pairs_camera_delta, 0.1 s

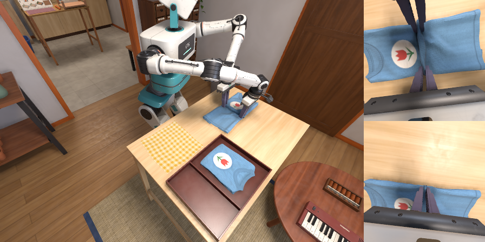R 377 -36 1051, -9 62 78, -73 49 -47, 10. L 285 -109 1119, 9 76 65, -73 49 -48, 9. Base. Camera 1504, 1 -70 -72

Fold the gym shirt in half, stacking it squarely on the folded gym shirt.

R: position x=-1 y=+3 z=+4 rotation rx=+0.0 ry=-0.1 rz=+0.1 grip=-5 | L: position x=+0 y=+2 z=+4 rotation rx=+0.2 ry=+0.0 rz=+0.4 grip=-5 | base forward=+0 left=+0 turn_left=+0.0
